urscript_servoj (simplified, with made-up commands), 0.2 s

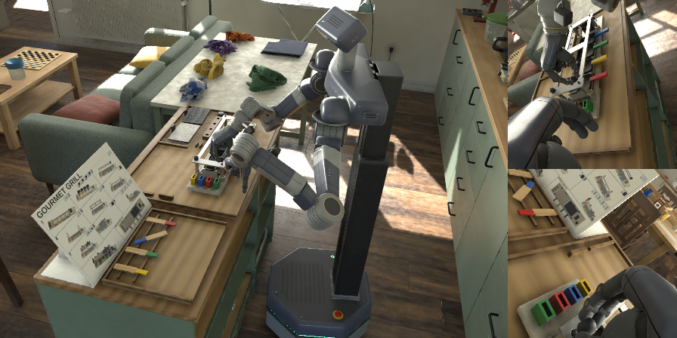R joints 5 46 -57 103 16 -95 41, 469 45 143, 4 2 -100, 95 32 5, 9, tips 15 33 124, 24 57 126, 6 58 125, -10 43 56, -22 41 51. L joints 82 70 -60 103 108 -101 -51, 362 309 231, -1 0 -100, -26 97 0, 66, tips 15 -6 125, 24 -88 126, 6 -87 125, -10 -40 66, -21 -39 59. Torso joints 607. Base. Camera 260 1539 1154, 4 -82 -58, -100 -7 3
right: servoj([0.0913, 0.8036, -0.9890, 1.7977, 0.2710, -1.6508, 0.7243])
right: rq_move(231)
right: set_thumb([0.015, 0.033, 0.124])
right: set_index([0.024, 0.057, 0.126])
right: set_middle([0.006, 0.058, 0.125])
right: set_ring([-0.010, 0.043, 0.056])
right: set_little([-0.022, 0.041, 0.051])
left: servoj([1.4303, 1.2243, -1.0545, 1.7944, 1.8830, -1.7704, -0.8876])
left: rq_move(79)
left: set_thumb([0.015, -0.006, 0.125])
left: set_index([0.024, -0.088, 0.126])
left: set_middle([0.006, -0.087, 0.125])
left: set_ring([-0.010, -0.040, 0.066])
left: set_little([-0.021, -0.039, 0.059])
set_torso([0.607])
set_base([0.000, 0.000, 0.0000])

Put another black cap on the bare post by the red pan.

right: servoj([0.1057, 0.7757, -0.9919, 1.7954, 0.2738, -1.6322, 0.7178])
right: rq_move(255)
right: set_thumb([0.017, 0.044, 0.121])
right: set_index([0.023, 0.052, 0.124])
right: set_middle([0.006, 0.054, 0.123])
right: set_ring([-0.010, 0.043, 0.055])
right: set_little([-0.021, 0.041, 0.051])
left: set_thumb([0.015, -0.005, 0.125])
